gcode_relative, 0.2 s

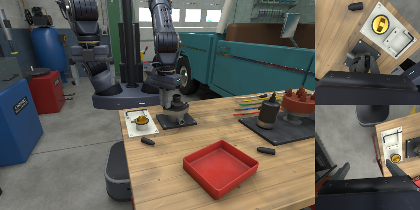R 483 -106 1016, 0 0 -100, 0 100 0, 110. L 492 145 922, 0 0 -100, -76 -65 0, 15. Base. Camera 1081 47 1187, -91 10 -41, 11 99 0

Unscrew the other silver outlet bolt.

T2 G91 G1 X-0.2 Y-0.3 Z4.3 A0.0 B0.1 C-25.0 S15.0
